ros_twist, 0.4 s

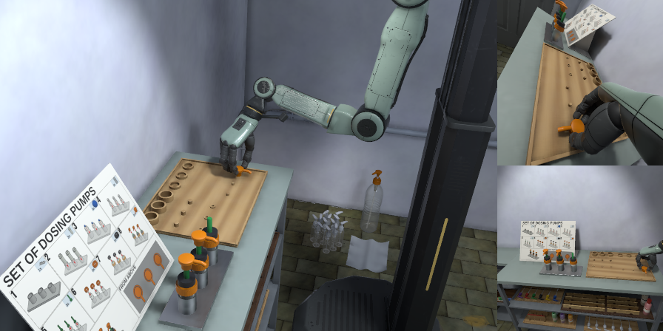R 517 14 37, 0 0 -100, 62 79 0, 27, tips 19 30 149, 31 76 150, 8 77 150, -13 48 78. Camera 267 1446 883, 13 -86 -50, -98 -17 4

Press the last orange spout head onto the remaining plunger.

twist: {linear: {x: 0.000, y: 0.007, z: 0.022}, angular: {x: 0.00, y: 0.00, z: 0.00}}
gripper: {position: 0.012}
thumb: {thumb_x: 0.000, thumb_y: 0.005, thumb_z: 0.000}
index: {index_x: 0.000, index_y: -0.005, index_z: 0.000}
middle: {middle_x: 0.000, middle_y: -0.005, middle_z: -0.001}
ring: {ring_x: 0.000, ring_y: 0.000, ring_z: -0.008}
